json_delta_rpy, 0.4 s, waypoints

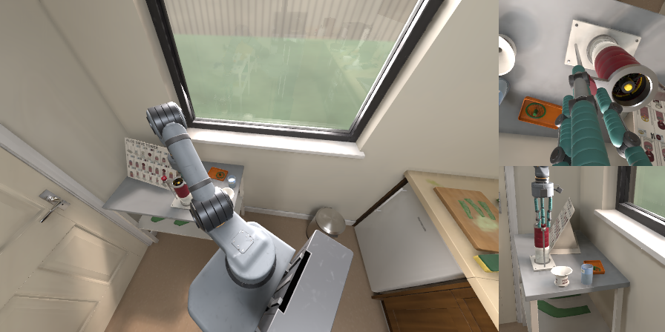R 585 -143 248, 0 1 -100, 9 100 1, 35. Base. Camera -13 105 990, 40 -53 -75, -80 -60 0

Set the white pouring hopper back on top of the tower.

{"arm": {"position": {"x": -9.6, "y": -8.0, "z": 27.2}, "rotation": {"roll": -0.1, "pitch": 0.3, "yaw": 14.0}, "grip": 0.60}}
